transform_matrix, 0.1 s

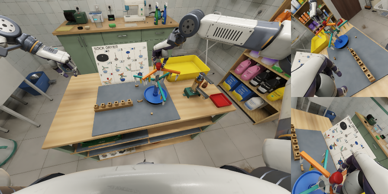R 594 -93 295, 0 0 -100, 65 76 0, 14, tips 14 26 124, 16 66 125, 7 44 64, -10 41 57, -21 41 52. L 537 363 282, 0 0 -100, -17 99 0, 14, tips 15 -26 124, 15 -67 125, 6 -43 74, -10 -41 66, -21 -39 60. Camera 126 -3 596, 63 -2 -78, -4 -100 0
right matrix: -0.759 0.651 -0.005 0.594 0.651 0.759 0.000 -0.093 0.003 -0.003 -1.000 0.295; gripper: 0.014; thumb: 0.014 0.026 0.124; index: 0.016 0.066 0.125; middle: 0.007 0.044 0.064; ring: -0.010 0.041 0.057; little: -0.021 0.041 0.052
left matrix: -0.986 -0.166 0.001 0.537 -0.166 0.986 0.002 0.363 -0.001 0.002 -1.000 0.282; gripper: 0.014; thumb: 0.015 -0.026 0.124; index: 0.015 -0.067 0.125; middle: 0.006 -0.043 0.074; ring: -0.010 -0.041 0.066; little: -0.021 -0.039 0.060

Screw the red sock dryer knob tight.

right matrix: -0.444 0.896 0.004 0.593 0.896 0.444 -0.001 -0.092 -0.002 0.003 -1.000 0.295; gripper: 0.000; thumb: 0.017 0.041 0.120; index: 0.018 0.050 0.120; middle: 0.007 0.044 0.063; ring: -0.010 0.042 0.056
left matrix: -0.986 -0.166 0.001 0.537 -0.166 0.986 0.002 0.364 -0.001 0.002 -1.000 0.282; index: 0.015 -0.068 0.125; middle: 0.007 -0.044 0.075; little: -0.021 -0.039 0.059
